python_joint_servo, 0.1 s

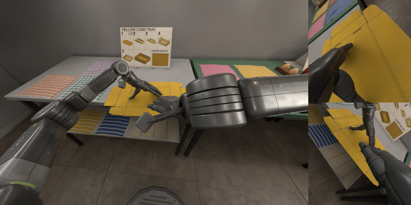R joints 112 27 -79 133 73 -89 81, 367 -7 958, 0 0 -100, 91 42 0, 29, tips 56 104 75, 26 141 100, 4 154 102, -18 145 97, -40 120 88. L joints 83 30 -63 68 96 -76 -47, 606 121 837, -1 0 -100, -19 98 0, 96, tips 15 37 107, 26 -141 101, -4 -148 107, -17 -141 102, -30 -124 85. Torso joints 181. Base. Head 6 36. Camera 162 9 1265, 70 9 -71, 10 -99 -2
right.servo_j([1.960, 0.480, -1.374, 2.318, 1.281, -1.558, 1.412])
right.gripper.move(0.029)
right.move_thumb(0.056, 0.104, 0.075)
right.move_index(0.026, 0.141, 0.100)
right.move_middle(0.004, 0.154, 0.102)
right.move_ring(-0.018, 0.145, 0.097)
right.move_little(-0.040, 0.120, 0.088)
left.servo_j([1.452, 0.522, -1.096, 1.192, 1.678, -1.328, -0.815])
left.gripper.move(0.096)
left.move_thumb(0.015, 0.037, 0.107)
left.move_index(0.026, -0.141, 0.101)
left.move_middle(-0.004, -0.148, 0.107)
left.move_ring(-0.017, -0.141, 0.102)
left.move_little(-0.030, -0.124, 0.085)
torso.move(0.181)
base.move(0.000, 0.000, 0.000)
head.move(0.106, 0.627)

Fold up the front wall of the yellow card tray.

right.servo_j([1.922, 0.430, -1.421, 2.329, 1.206, -1.559, 1.469])
right.move_index(0.026, 0.144, 0.096)
right.move_ring(-0.018, 0.145, 0.098)
right.move_little(-0.040, 0.122, 0.086)
left.servo_j([1.453, 0.517, -1.108, 1.183, 1.667, -1.335, -0.805])
left.move_thumb(0.015, 0.036, 0.107)
left.move_index(0.026, -0.141, 0.100)
left.move_middle(-0.006, -0.139, 0.115)
